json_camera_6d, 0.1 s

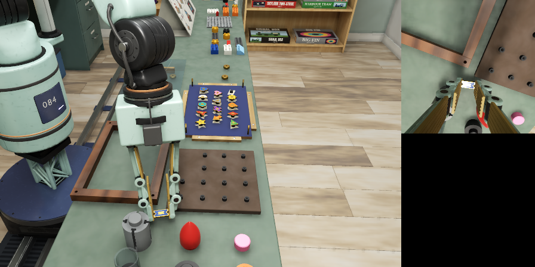R -85 154 715, 4 92 39, 99 -10 14, 31. Base. Camera 589, 0 -80 -60
{"arm": {"position": [-0.085, 0.154, 0.715], "rotation": [-0.165, -0.382, 0.909, 0.985, -0.102, 0.135], "gripper": 0.031}, "base": [0.000, 0.000, 0.000]}

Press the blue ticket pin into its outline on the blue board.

{"arm": {"position": [-0.086, 0.140, 0.706], "rotation": [-0.165, -0.383, 0.909, 0.986, -0.102, 0.136], "gripper": 0.000}, "base": [0.000, 0.000, 0.000]}
